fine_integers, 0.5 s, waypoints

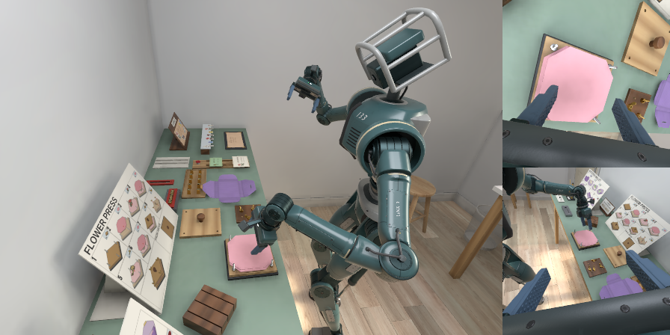R 337 -141 432, 11 87 -47, 92 9 39, 110. L 415 377 117, 38 -23 -90, 41 -83 38, 80. Base. Camera 300 993 754, 18 -84 -51, -97 -24 5
33734,-14078,43194,-13640,-19059,-12334,11000,41483,37743,11672,26947,6941,4543,7985,0,0,0

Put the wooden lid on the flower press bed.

33742,-14090,43179,-13634,-19054,-12334,11000,44336,31431,9318,31576,6505,-207,7985,14,-6,-1
